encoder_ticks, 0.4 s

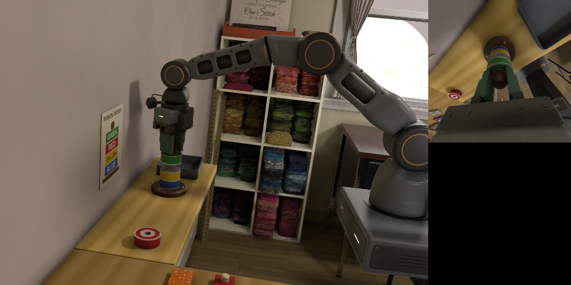R joints 3 47 64 0 69 -151, 641 -30 123, 1 -1 -100, -53 -85 0, 27. Torso joints 503. Camera 478 1049 457, 5 -96 -28, -99 -8 9
2081,2581,2774,2045,2834,335,27,503

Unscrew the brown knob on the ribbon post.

2079,2581,2773,2043,2835,484,42,503
